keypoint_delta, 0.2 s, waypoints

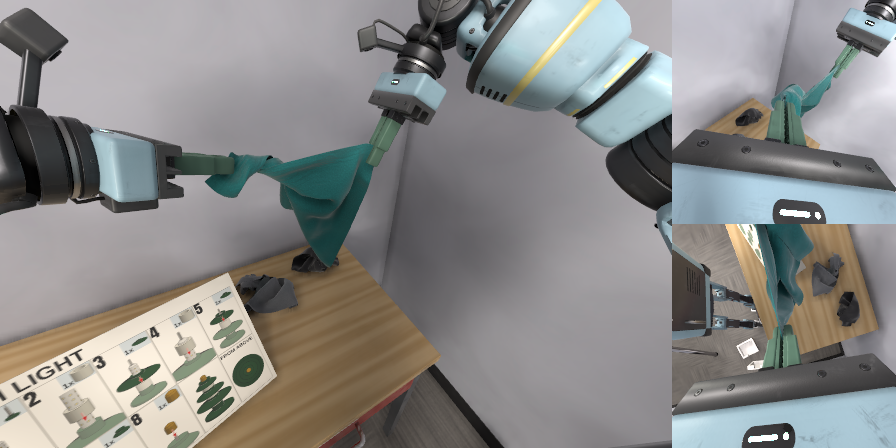R 62 120 373, -41 90 -15, -35 0 94, 2. L -149 100 282, 50 32 80, 85 0 -53, 3. Base. Head -6 34. Camera 1453, 0 57 82, 100 0 0

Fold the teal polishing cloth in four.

R500500500498500504502500496 L500500500495500502503500497 B500500500
